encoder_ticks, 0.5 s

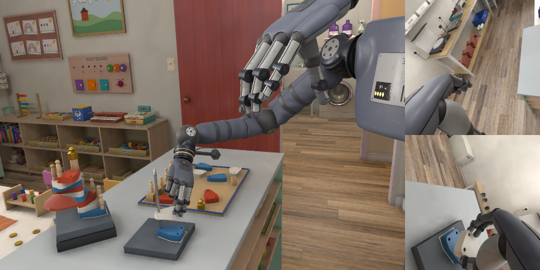R joints 26 42 -24 80 86 -61 -89, 582 -277 101, 40 6 -91, 11 99 12, 42, tips 15 18 124, 24 76 126, 7 75 125, -10 43 56, -22 42 51. L joints 97 47 -67 114 72 -98 61, 520 178 465, 0 0 -100, -100 0 0, 96, tips 15 12 123, 21 -106 124, 4 -106 125, -13 -107 122, -28 -104 102. Torso joints 794. Base. Camera 760 546 541, -30 -92 -26, -95 32 -5
2343,2520,1774,2958,3028,1351,1032,42,15,18,124,24,76,126,7,75,125,-10,43,56,-22,42,51,3153,2583,1287,3341,2865,932,2745,96,15,12,123,21,-106,124,4,-106,125,-13,-107,122,-28,-104,102,794,0,0,2048

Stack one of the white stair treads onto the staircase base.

2328,2490,1770,2899,3030,1374,970,29,15,17,124,24,77,126,7,76,125,-10,43,56,-22,42,51,3153,2583,1287,3341,2865,932,2745,96,15,12,123,21,-106,124,4,-106,125,-13,-107,122,-28,-104,102,794,0,0,2048
